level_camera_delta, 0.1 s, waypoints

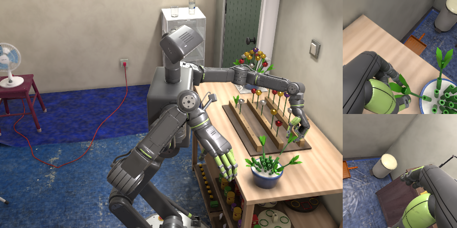R 128 716 839, -1 100 0, 76 0 -64, 96, tips 15 -12 123, 21 106 124, 4 106 125, -13 107 122, -28 104 102. L 528 961 1309, -54 77 -34, -82 -40 40, 9, tips 15 -30 124, 15 -63 125, 6 -45 64, -10 -42 58, -21 -41 52. Base. Camera 1149, -1 53 85, 100 2 0

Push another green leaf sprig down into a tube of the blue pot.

R500500501500500500500t500500500 L499503498500501499491t500494498i501507498m500500500r500500500l501500501 B500500500
